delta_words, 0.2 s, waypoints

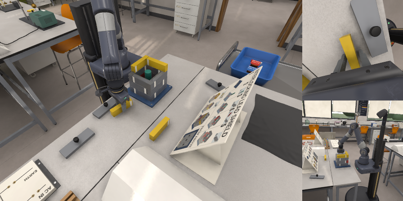R -171 621 558, -1 100 0, -69 -1 73, 40. Base. Camera 644, -2 72 70, 100 3 0

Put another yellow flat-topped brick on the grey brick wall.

R right 0 close 40 B500500500
